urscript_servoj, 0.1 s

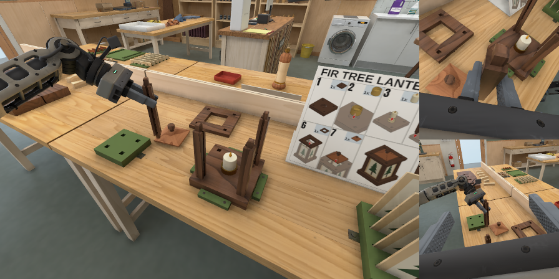R joints 70 41 -15 139 -105 76 25, 354 -80 454, 63 77 -11, 77 -60 19, 110. L joints 78 50 -66 69 -54 74 -65, 567 212 200, 17 -80 -58, -98 -20 0, 21. Torso joints 405. Base. Camera 125 9 439, 77 8 -64, 10 -99 0
servoj([1.2291, 0.7107, -0.2532, 2.4292, -1.8339, 1.3181, 0.4313]) # right
rq_move(0) # right
servoj([1.3568, 0.8704, -1.1559, 1.1997, -0.9441, 1.2922, -1.1320]) # left
rq_move(205) # left
set_torso([0.405])
set_base([0.000, 0.000, 0.0000])

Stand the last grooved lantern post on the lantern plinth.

servoj([1.2273, 0.7130, -0.2499, 2.4290, -1.8306, 1.3174, 0.4293]) # right
servoj([1.3571, 0.8699, -1.1566, 1.2024, -0.9457, 1.2904, -1.1296]) # left
rq_move(255) # left
set_base([0.000, 0.000, -0.0951])
